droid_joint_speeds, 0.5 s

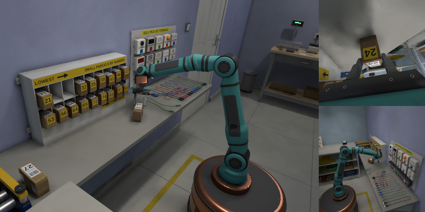R joints 15 15 98 40 90 -123, 730 -35 75, -11 70 -71, -99 -16 0, 55. Base. Camera 386 1201 728, 15 -88 -46, -97 -21 9

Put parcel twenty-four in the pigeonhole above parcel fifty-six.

[0.00, 0.01, 0.01, 0.00, -0.01, -0.01, 0.54, 0.000, 0.000, 0.000]
